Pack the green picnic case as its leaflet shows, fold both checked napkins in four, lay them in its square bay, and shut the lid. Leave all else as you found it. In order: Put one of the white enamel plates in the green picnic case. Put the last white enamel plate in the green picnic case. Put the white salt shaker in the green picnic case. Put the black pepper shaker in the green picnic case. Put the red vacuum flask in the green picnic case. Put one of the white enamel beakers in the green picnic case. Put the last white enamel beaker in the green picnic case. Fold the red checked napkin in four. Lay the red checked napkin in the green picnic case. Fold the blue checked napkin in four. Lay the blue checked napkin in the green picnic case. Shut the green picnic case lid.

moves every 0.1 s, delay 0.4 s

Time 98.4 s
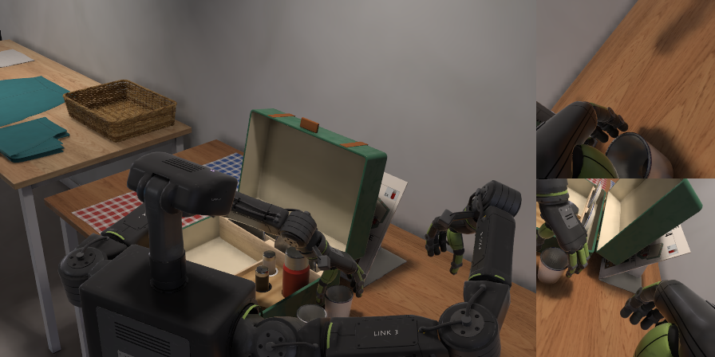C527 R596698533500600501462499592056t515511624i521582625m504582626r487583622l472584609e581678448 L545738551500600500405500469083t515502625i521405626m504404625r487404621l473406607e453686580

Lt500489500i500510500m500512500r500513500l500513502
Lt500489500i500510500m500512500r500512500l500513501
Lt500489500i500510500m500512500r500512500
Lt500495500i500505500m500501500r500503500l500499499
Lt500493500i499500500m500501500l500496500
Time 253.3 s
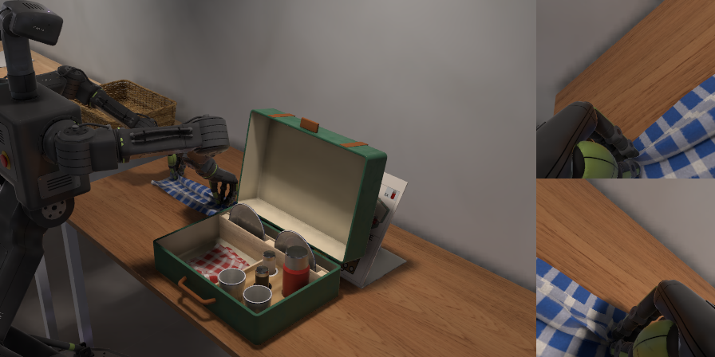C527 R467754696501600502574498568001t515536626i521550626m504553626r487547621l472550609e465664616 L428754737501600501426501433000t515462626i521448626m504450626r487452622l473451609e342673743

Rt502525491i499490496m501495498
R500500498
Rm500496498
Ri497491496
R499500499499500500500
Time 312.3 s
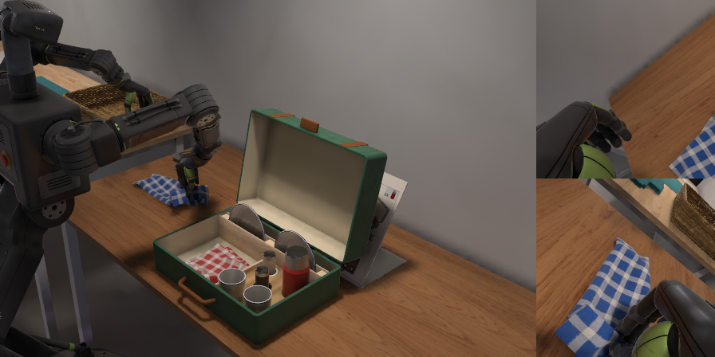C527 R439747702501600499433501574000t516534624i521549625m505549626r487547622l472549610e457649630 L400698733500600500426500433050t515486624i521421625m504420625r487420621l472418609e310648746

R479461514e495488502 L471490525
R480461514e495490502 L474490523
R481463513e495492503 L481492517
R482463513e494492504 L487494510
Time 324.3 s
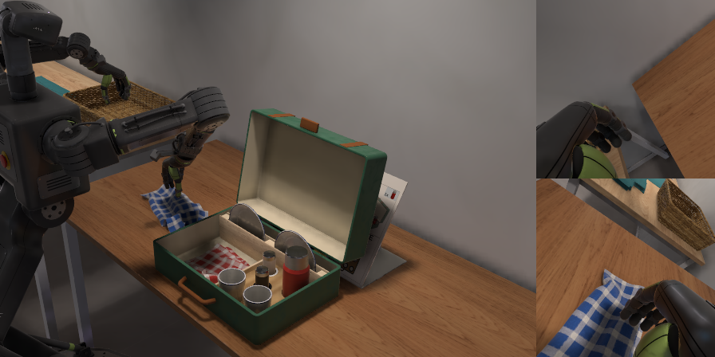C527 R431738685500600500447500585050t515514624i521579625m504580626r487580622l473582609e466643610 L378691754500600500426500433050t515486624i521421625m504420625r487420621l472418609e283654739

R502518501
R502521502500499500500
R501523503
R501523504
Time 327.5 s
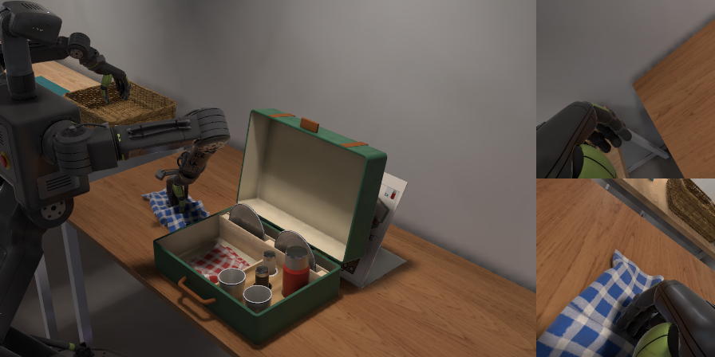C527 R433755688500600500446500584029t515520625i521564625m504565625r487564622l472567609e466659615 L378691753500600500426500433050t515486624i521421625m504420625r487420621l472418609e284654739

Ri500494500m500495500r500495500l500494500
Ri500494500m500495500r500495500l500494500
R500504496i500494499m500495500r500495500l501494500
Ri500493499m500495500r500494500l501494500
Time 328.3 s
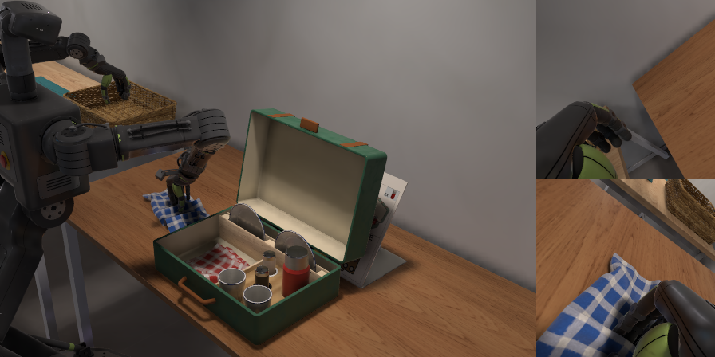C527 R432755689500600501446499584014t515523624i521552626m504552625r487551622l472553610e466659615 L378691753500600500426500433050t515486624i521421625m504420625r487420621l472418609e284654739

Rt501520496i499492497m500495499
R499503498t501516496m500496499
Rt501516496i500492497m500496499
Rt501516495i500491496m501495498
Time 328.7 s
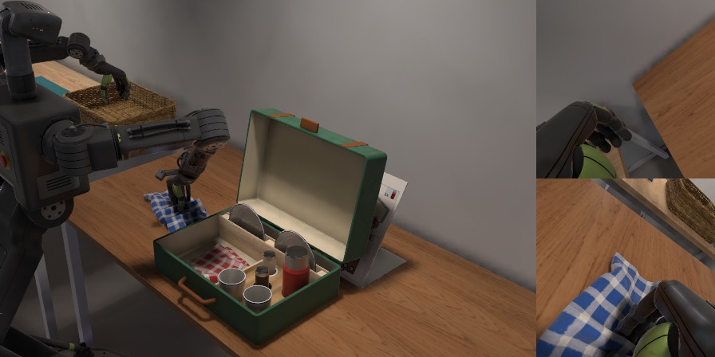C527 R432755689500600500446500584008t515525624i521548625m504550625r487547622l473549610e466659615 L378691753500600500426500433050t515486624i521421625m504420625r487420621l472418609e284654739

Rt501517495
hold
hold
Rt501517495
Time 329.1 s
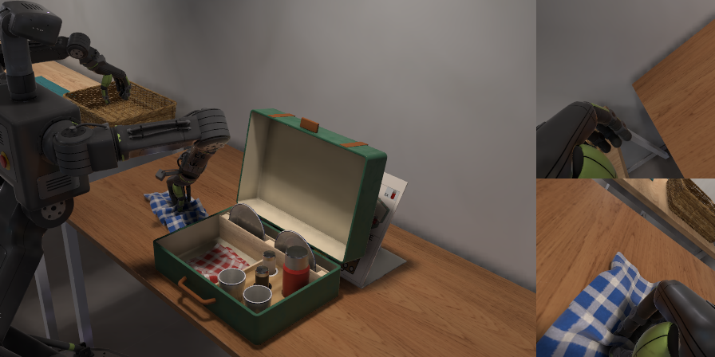C527 R433755688500600500446500584001t515531624i520547624m504547624r487547622l473549610e466659615 L378691753500600500426500433050t515486624i521421625m504420625r487420621l472418609e284654739

hold
R499502498
hold
R499503498
hold
R499503497
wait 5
R499494498
R499488498
R500484498m500495498
R499484498
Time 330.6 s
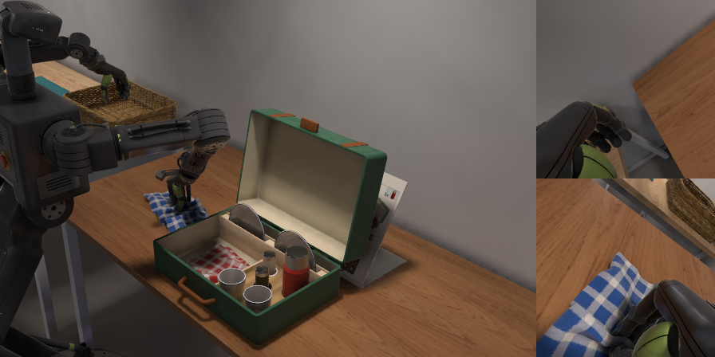C527 R433755688500600500446500584000t516532624i522546624m505546624r487547622l473549610e466659615 L378691753500600500426500433050t515486624i521421625m504420625r487420621l472418609e284654739

R499488498
hold
hold
hold
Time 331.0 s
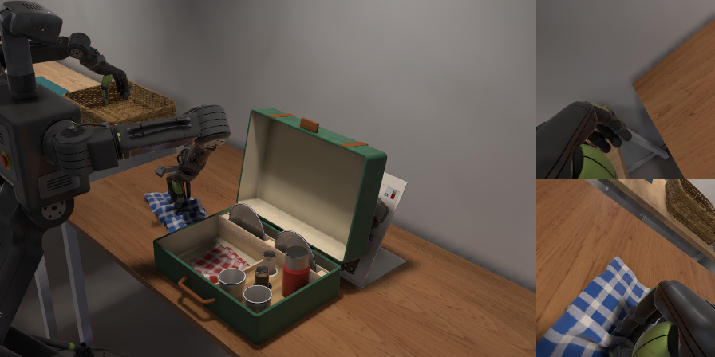C527 R433752688500600500445500584000t516532624i522547624m505547625r487547622l473549610e466656614 L378691754500600500426500433050t515486624i521421625m504420625r487420621l472418609e284654739

hold
R500492498
R500483498
R500475497
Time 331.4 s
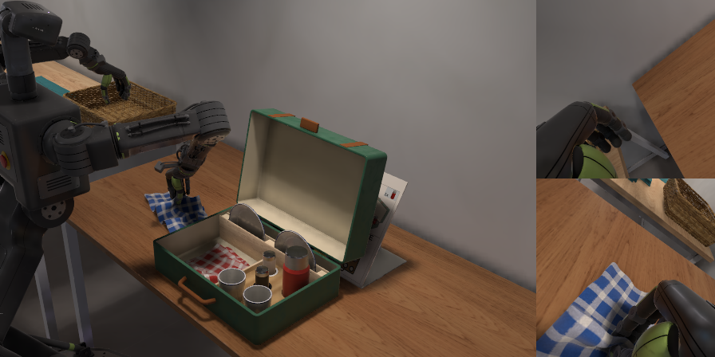C527 R432749688500600500446500584000t516532624i522547624m505546625r487547622l473549610e466654613 L378691753500600500426500433050t515486624i521421625m504420625r487420621l472418609e283654739

R500470496
R499473496
R500480496
R500490497
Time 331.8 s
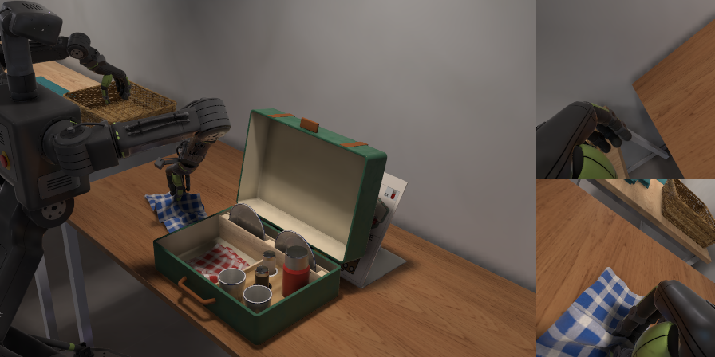C527 R432744688500600500446500584000t516532624i522547624m505546625r487547622l473549610e466651612 L378691753500600500426500433050t515486624i521421625m504420625r487420621l472418609e283654739

R500496499
hold
hold
hold
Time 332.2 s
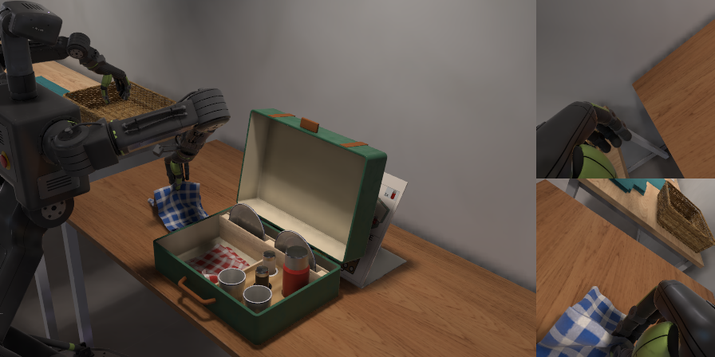C527 R432735687500600500446500584000t516532624i522547624m505546625r487547622l473549610e466644609 L378691753500600500426500433050t515486624i521421625m504420625r487420621l472418609e283654739

hold
R499494497
R499489496
R500482495
R500479494
R500481494
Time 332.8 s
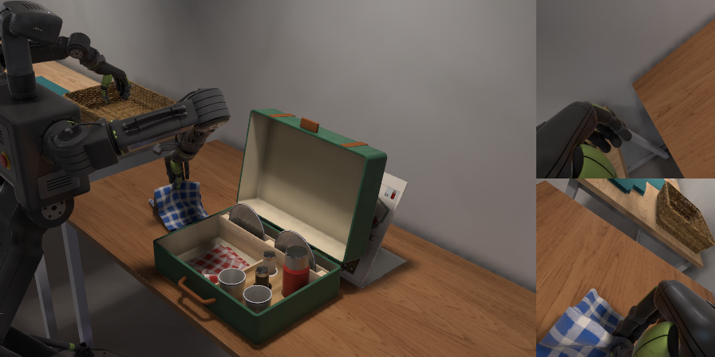C527 R432734687500600500446500584000t516532624i522547624m505546625r487547622l473549610e466643609 L378691753500600500426500433050t515486624i521421625m504420625r487420621l472418609e283654739

R499486495
hold
hold
R500499499
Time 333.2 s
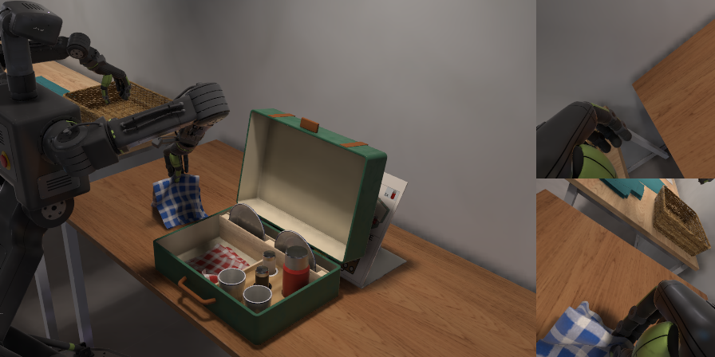C527 R432727685500600500446500584000t516532624i522547624m505546625r487547622l473549610e466639605 L378691753500600500426500433050t515486624i521421625m504420625r487420621l472418609e283654739

hold
hold
hold
hold
hold
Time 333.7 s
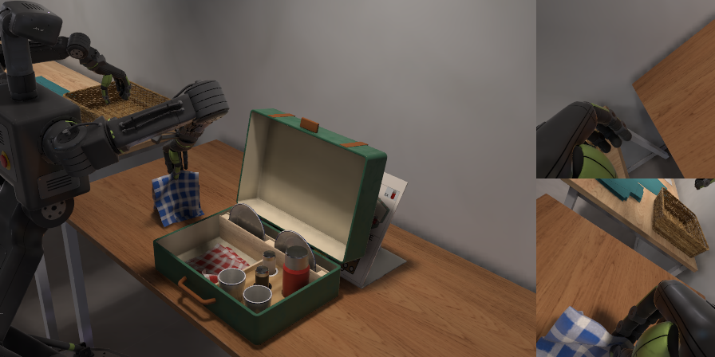C527 R432725684500600500446500584000t516532624i522547624m505546625r487547622l473549610e466637604 L378691753500600500426500433050t515486624i521421625m504420625r487420621l472418609e283654739

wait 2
R500494494
R500488489501498500500
R501482480501497500500
R501480471500496500500
R503484463500496500500
R504492458500495500500e504506456
R504499454500495500500e503513452
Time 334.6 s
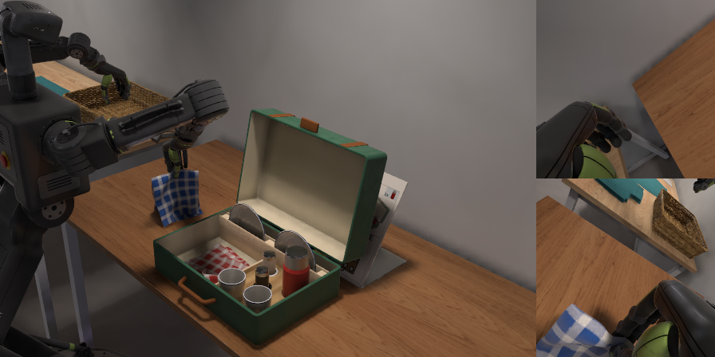C527 R432723683500600500445500584000t516532624i522547624m505546625r487547622l473549610e466636601 L378691754500600500426500433050t515486624i521421625m504420625r487420621l472418609e283654739

R505502453500495500500e501523448
R505504451499495500500e498533444
R506505452499496500500e493537444
R510507454499497500500
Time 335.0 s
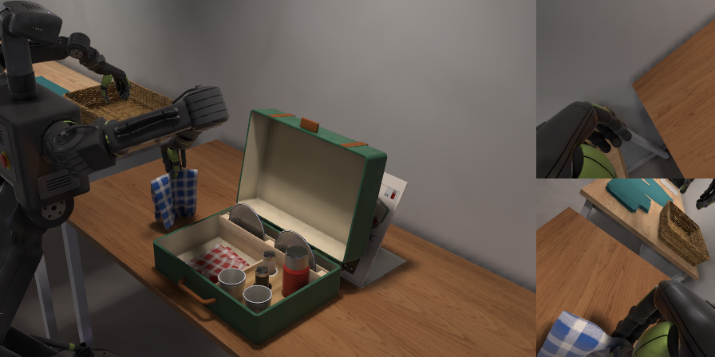C527 R433716668500600501440499580000t516532624i522547624m505546625r487547622l473549610e467635584 L378691753500600500426500433050t515486624i521421625m504420625r487420621l472418609e283654739

R514509457499497500500
R519510463
R523512467
R526514469
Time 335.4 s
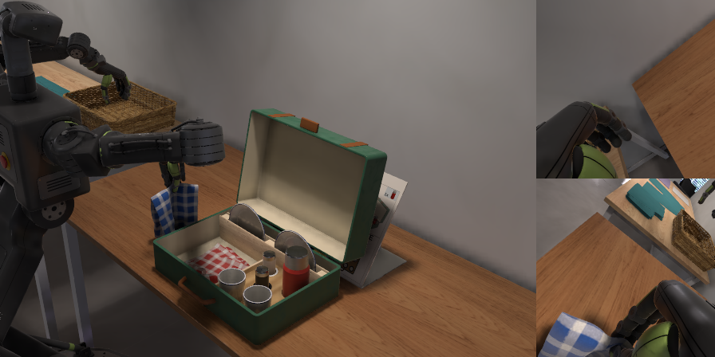C527 R435718648500600501435499576000t516532624i522547624m505546625r487547622l473548610e466648560 L378691753500600500426500433050t515486624i521421625m504420625r487420621l472418609e284654739

R526516471
R523519474
R520520477
R519521479
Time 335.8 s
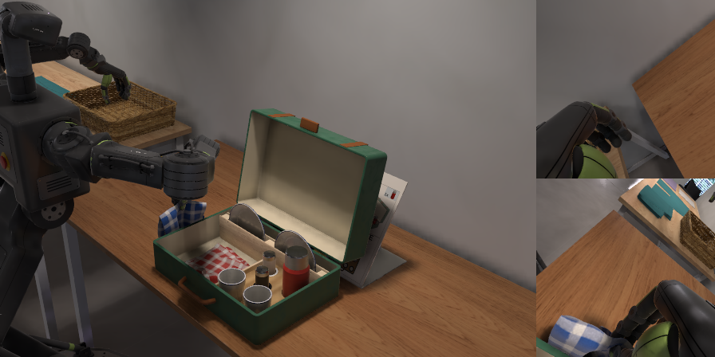C527 R442722633500600501433500574000t516532624i522547624m505546625r487547622l473548610e458656543 L378690753500600500426500433050t515486624i521421625m504420625r487420621l472418609e284654739

R519521480
R519519479
R519516478
R519512478
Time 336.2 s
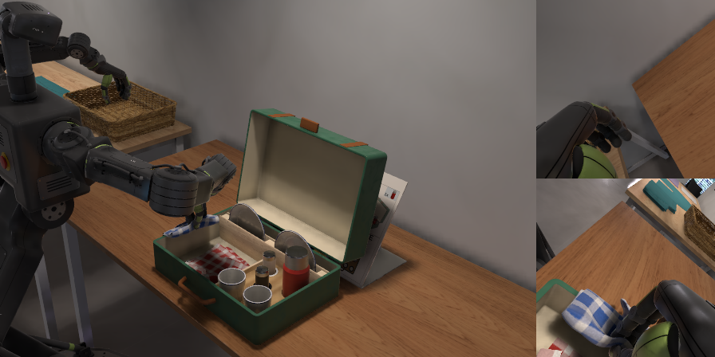C527 R454731620500600500433499574000t516532624i522547624m505546625r487547622l473548610e453661536 L379691753500600500426500433050t515486624i521421625m504420625r487420621l472418609e284654739

R519508479
R519505479
R517503480
R516503482
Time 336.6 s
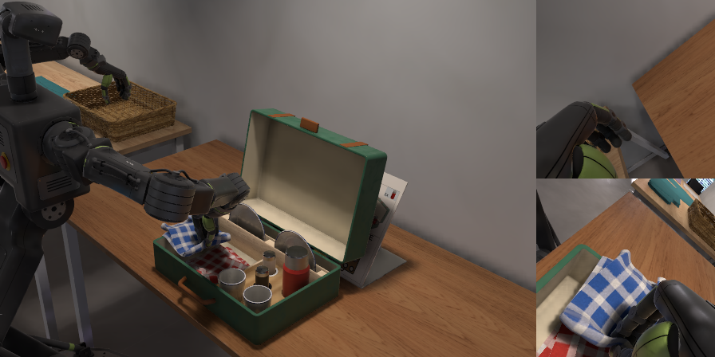C527 R462739611500600500433500574000t516532624i522547624m505546625r487547622l473548610e451662534 L379691753500600500426500433050t515486624i521421625m504420625r487420621l472418609e284654739

R515502483
R511501487500499500500
R507500492
R503500496
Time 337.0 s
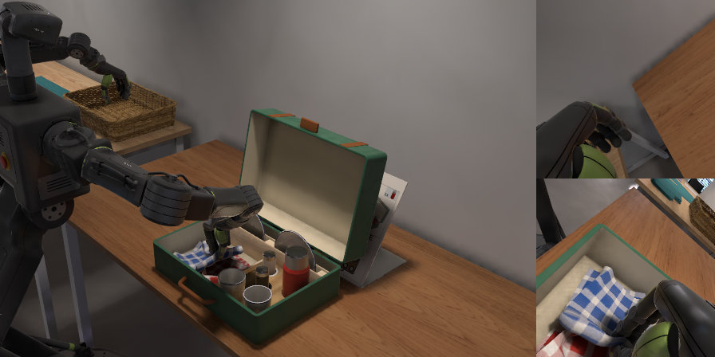C527 R469742603500600500433500574000t516532624i522547624m505546625r487547622l473548610e450663532 L379691753500600500426500433050t515486624i521421625m504420625r487420621l472418609e284654739

hold
R499499500
hold
hold
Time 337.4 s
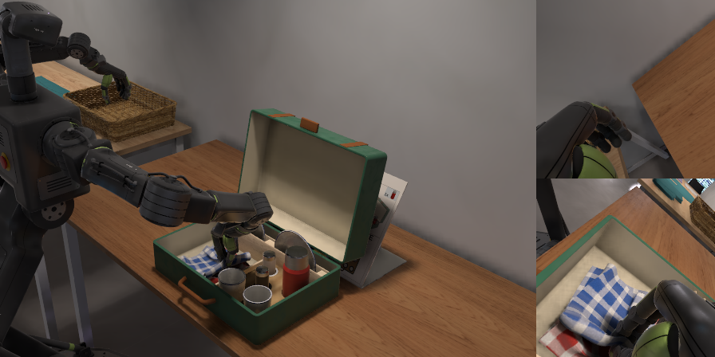C527 R475743596500600500432499573000t516532624i522547624m505546625r487547622l473548610e450663532 L379690753500600500426500433050t515486624i521421625m504420625r487420621l472418609e284654739

hold
hold
R499499501
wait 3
Rt501514496i499494497m500498498r500502500l499502500
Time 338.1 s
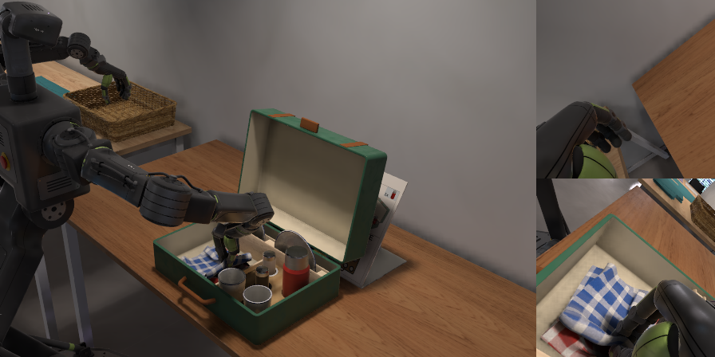C527 R476744596500600500432500573000t516532624i522547624m505546625r487547622l473548610e450663532 L379690753500600500426500433050t515486624i521421625m504420625r487420621l472418609e284654739

Rt500505498i499505500m499508500r499511501l498510501
Rt499495500i500516502m499517500r499522502l498518501
Rt499491501i500515500m500521501r499522501l500517500
Rt499490501i500517500m500514500r501512499
Rt500495501m500507500r501503498l501507499
Ri499505501l501504499
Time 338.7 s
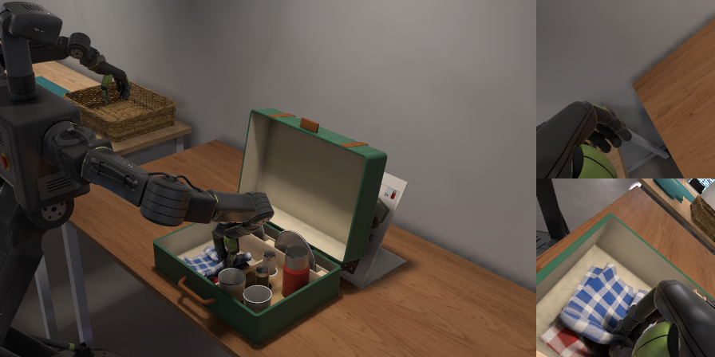C527 R476744596500600500432500573000t516534623i522549625m504549625r487550622l472552610e450663532 L379690753500600500426500433050t515486624i521421625m504420625r487420621l472418609e284654739

hold
hold
hold
hold
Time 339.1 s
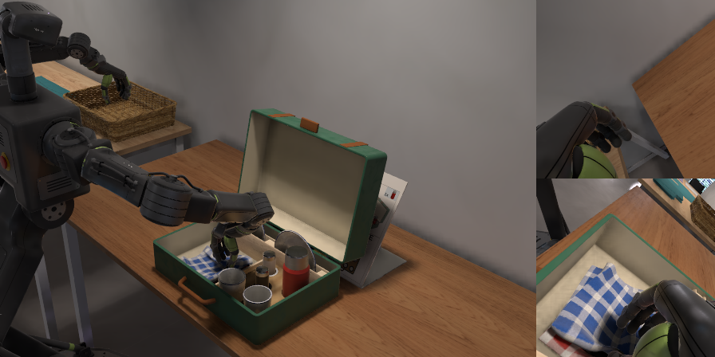C527 R476744596500600500432500573028t515525624i521568625m504569625r487570622l472569610e450663532 L379690753500600500426500433050t515486624i521421625m504420625r487420621l472418609e284654739

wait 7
R499497500
R499493500
R499488500
R499483499
R499479499
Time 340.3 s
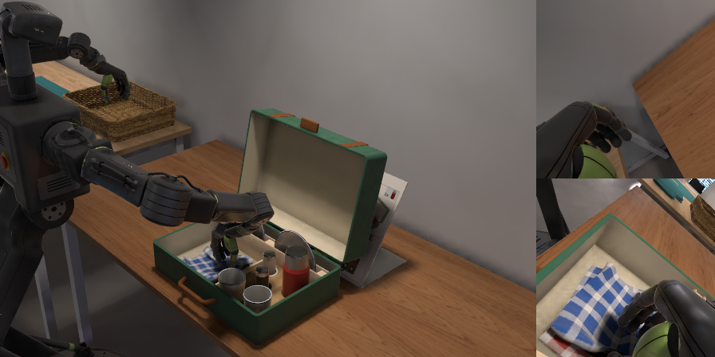C527 R476744596500600500432500573030t515524625i521569626m504569625r487570621l472572609e450663532 L379690753500600500426500433050t515486624i521421625m504420625r487420621l472418609e284654739

R498476500
R498473501
R498471502
R498473502
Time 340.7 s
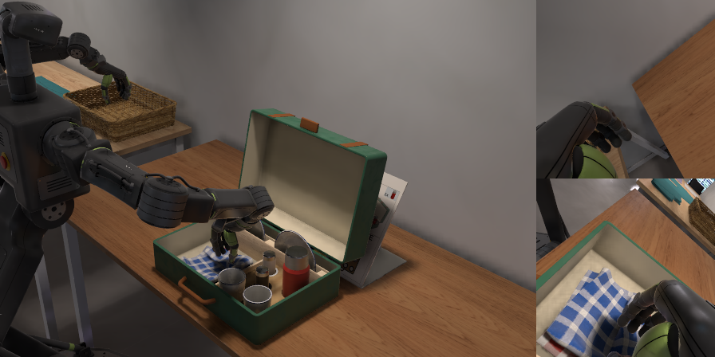C527 R476738596500600500432500573030t515524625i521569626m504569625r487570621l472572609e448663531 L379691753500600500426500433050t515486624i521421625m504420625r487420621l472418609e284654739

R498479501
R498487501
hold
R499498500
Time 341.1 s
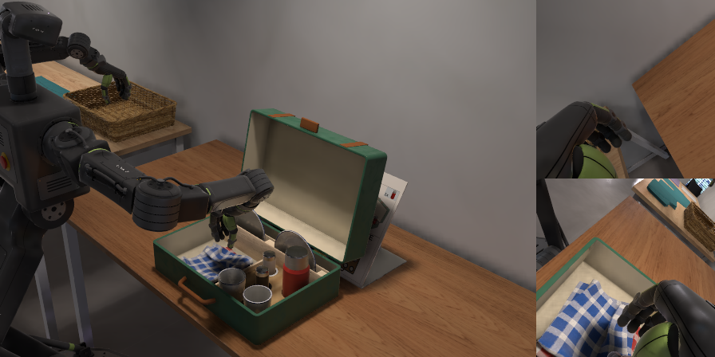C527 R475728597500600500432500573030t515524625i521569626m504569625r487570621l472572609e446664528 L379690753500600500426500433050t515486624i521421625m504420625r487420621l472418609e284654739

hold
hold
R499492501t500497500i500503500m500503500r500503500l500503500
R497483503
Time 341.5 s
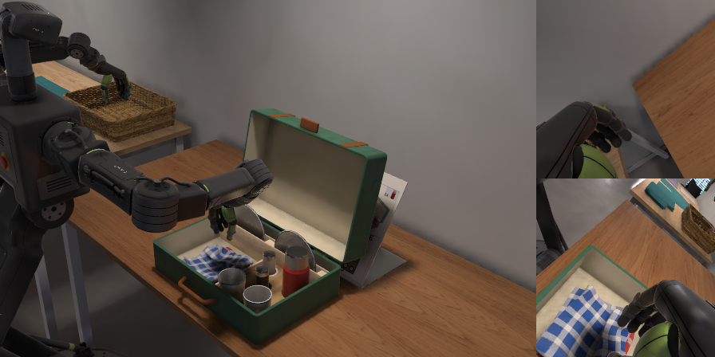C527 R475722597500600500432500573030t515524625i521569626m504569625r487570621l472572609e445664527 L379690753500600500426500433050t515486624i521421625m504420625r487420621l472418609e284654739

R494472510500502500500
R491464518500504501500
R487462530499506503500
R484464541498509504500
R483467549498512505500
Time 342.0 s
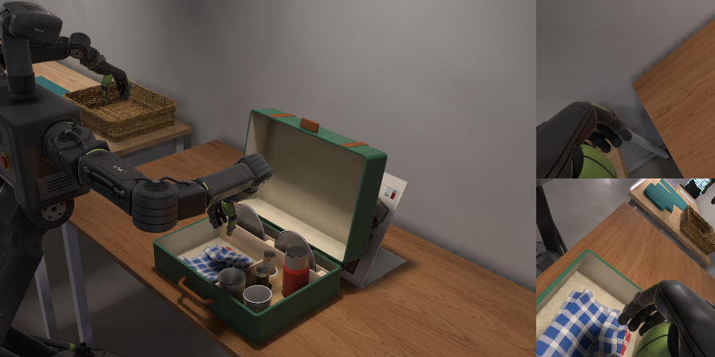C527 R474718598500600500432500574035t515522625i521572626m504572625r487572622l472574609e445663527 L379690753500600500426500433050t515486624i521421625m504420625r487420621l472418609e284654739

R482468552499513505500
R481469552499513506500e520482527
R482470552499513506500e519479529
R482469552500513506500
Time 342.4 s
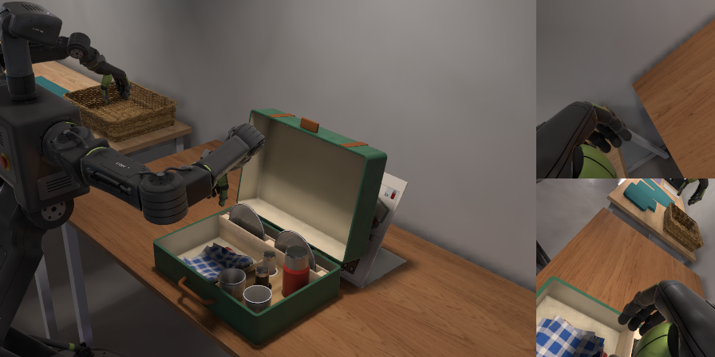C527 R469702613496600499441499581035t515521625i521572626m504572625r487572622l472574609e449661531 L379690753500600500426500433050t515486624i521421625m504420625r487420621l472418609e284654739

R481469552500513506500
R481469552500513505500
R482470551500513505500
R483470549501513505500
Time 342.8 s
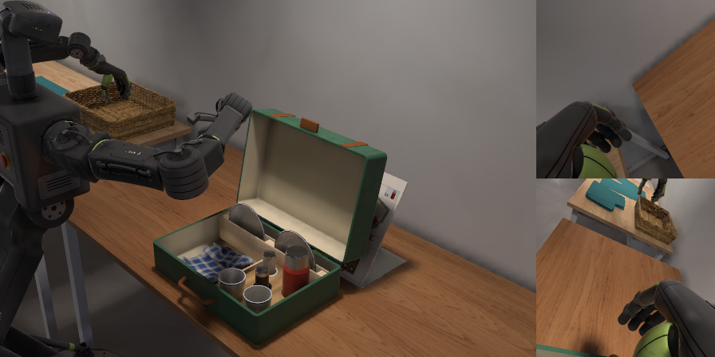C527 R461689636487599498458496591035t515521625i521572626m504572625r487572622l472574609e458653543 L379691753500600500426500433050t515486624i521421625m504420625r487420621l472418609e284654739

R484473545501512505500e504476534
R487479534501509504500e499474526
R491486522501506503500e494473516
R496492510e495482507
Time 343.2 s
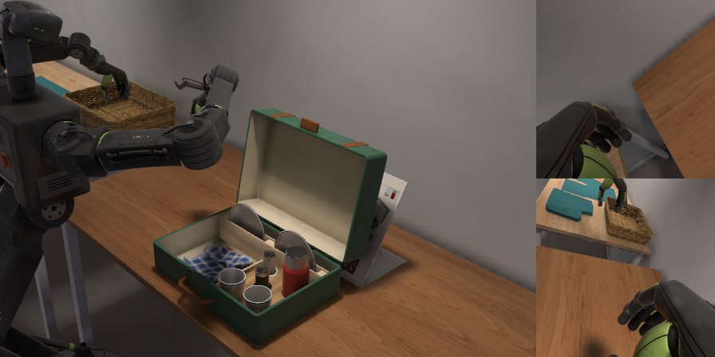C527 R453676658478598501476494597035t515521625i521572626m504572625r487572622l472574609e464644559 L379691753500600500426500433050t515486624i521421625m504420625r487420621l472418609e284654739

R499497501501501500500
hold
R501500498
B500500499
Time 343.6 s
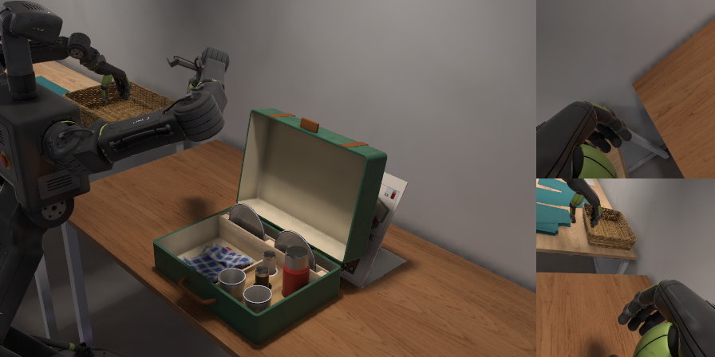C527 R448668672473596504488492599035t515521625i521572626m504572625r487572622l472574609e464633571 L378691754500600500426500433050t515486624i521421625m504420625r487420621l472418609e283654739

B501498493
B503494480
B505490465
B507486451
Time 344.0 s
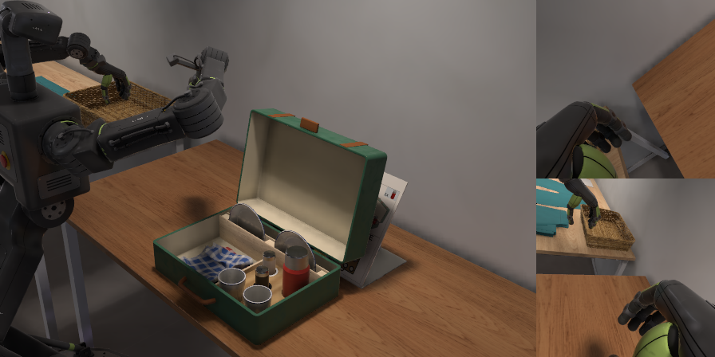C527 R448668672474596505488492599035t515521625i521572626m504572625r487572622l472574609e464631571 L379691753500600500426500433050t515486624i521421625m504420625r487420621l472418609e283654739

B508483441
B509480433
B509479428
B509478426
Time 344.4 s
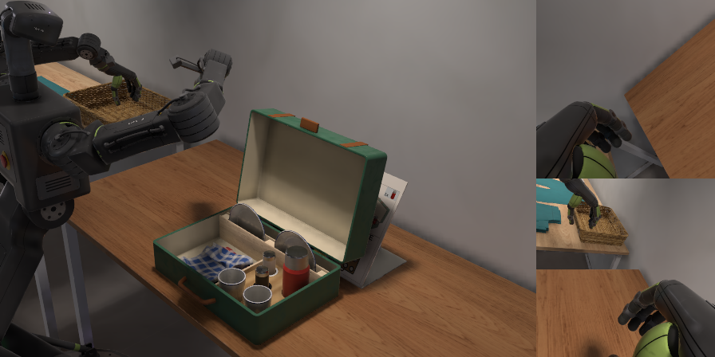C527 R452668666474596506493492599035t515521625i521572626m504572625r487572622l472574609e463631564 L387691751501600500422500437050t515486624i521421625m504420625r487420621l472418609e293654741

B509479427
B509480431
B508482438
B507485449
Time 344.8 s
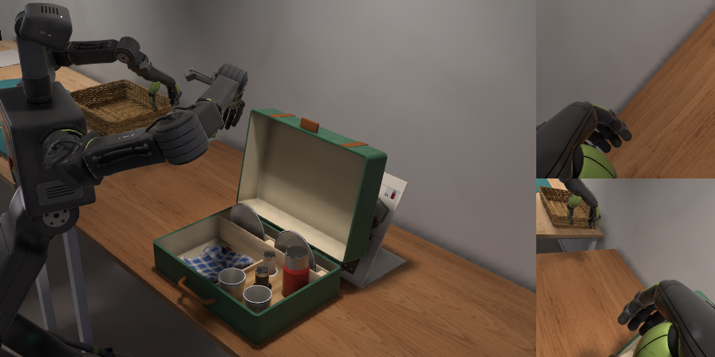C527 R470668637476596512516492598035t515521625i521572626m504572625r487572622l472574609e458631539 L425691734500600500410500456050t515486624i521421625m504420625r487420621l472418609e325654746

B505489461
B503493475
hold
hold
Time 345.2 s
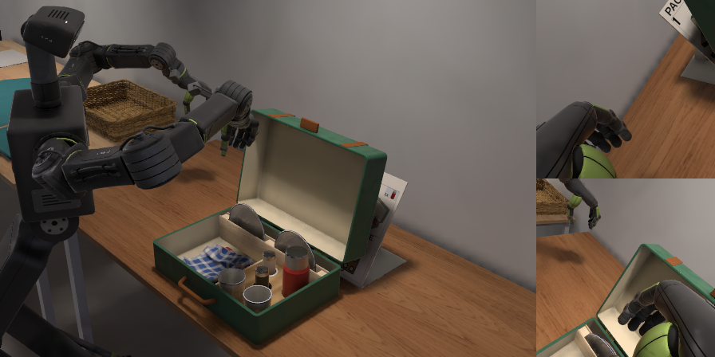C527 R479668608479596517535492593035t515521625i521572626m504572625r487572622l472574609e447631514 L454691712500600500403500475050t515486624i521421625m504420625r487420621l472418609e359654744

hold
hold
hold
hold
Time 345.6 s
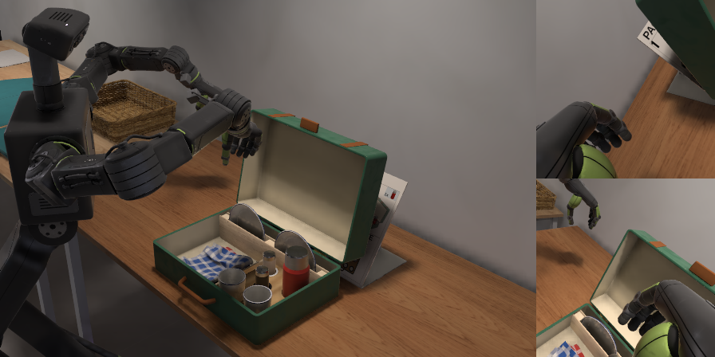C527 R480668599480596518540491591035t515521625i521572626m504572625r487572622l472574609e441631504 L462690704500600500402500481050t515486624i521421625m504420625r487420621l472418609e373654741

hold
hold
hold
hold
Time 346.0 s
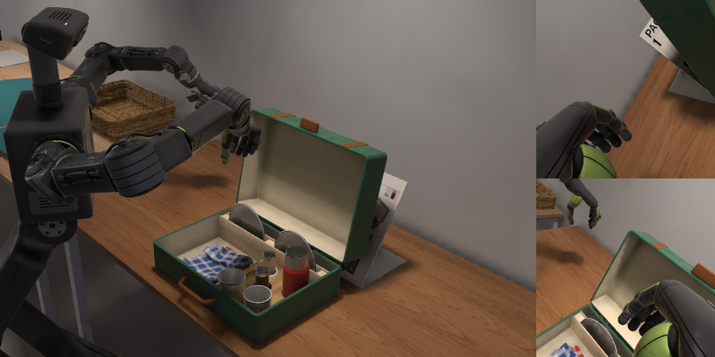C527 R480668600480596518540492591035t515521625i521572626m504572625r487572622l472574609e442631505 L461691705500600500402500480050t515486624i521421625m504420625r487420621l472418609e372654741

R506496504501501500500
R515493509501503501500
R526489517502506502500e512488523
R536485524503508503500e515485532
R541482529503510503500e518486539
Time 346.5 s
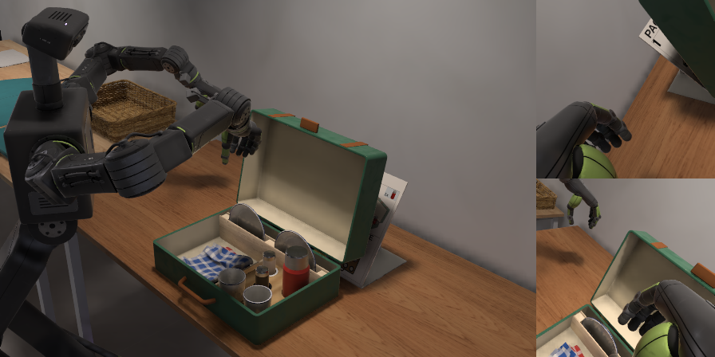C527 R480668600480596518540492591035t515521625i521572626m504572625r487572622l472574609e442631505 L461691705500600500402500480050t515486624i521421625m504420625r487420621l472418609e372654741

R543482530503510503500e518490542
R544480530504510502500e517492544
R545481529504511502500e516497547
R545481529504511502500e516501552
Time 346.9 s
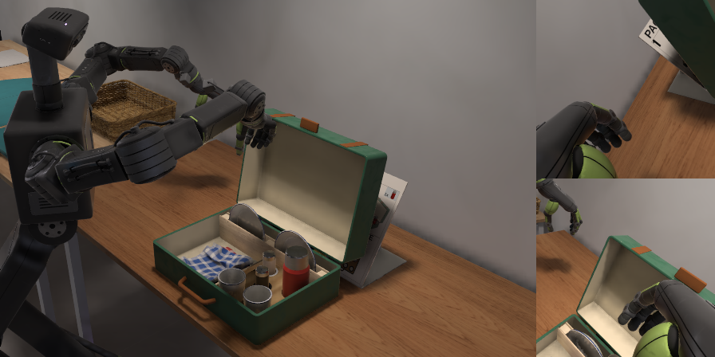C527 R491664607478595522547490588035t515521625i521572626m504572625r487572622l472574609e447627514 L461691705500600500402500480050t515486624i521421625m504420625r487420621l472418609e372654741

R544482528504510502500
R539486526504509501500
R531495521504508501500
R519506511503506501500
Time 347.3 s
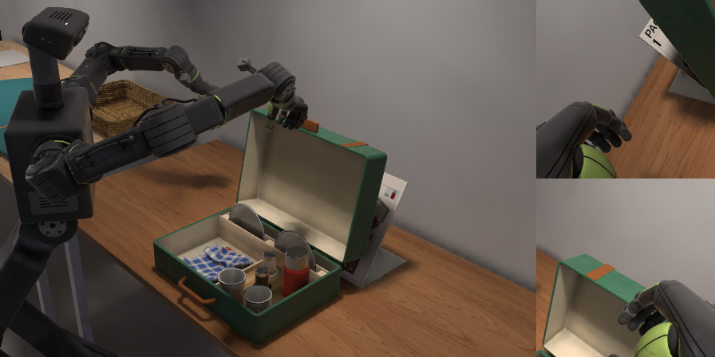C527 R508657619478593529559489580035t515521625i521572626m504572625r487572622l472574609e454624533 L461691705500600500402500480050t515486624i521421625m504420625r487420621l472418609e372654741

R508514502
R500517497
R497516495500501499500
R497512496
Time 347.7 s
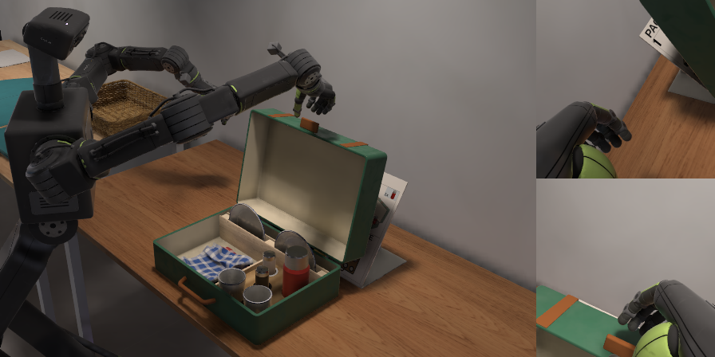C527 R527651632479590538570487570035t515521625i521572626m504572625r487572622l472574609e460628555 L461691705500600500402500480050t515486624i521421625m504420625r487420621l472418609e372654741

R497508498
hold
hold
hold
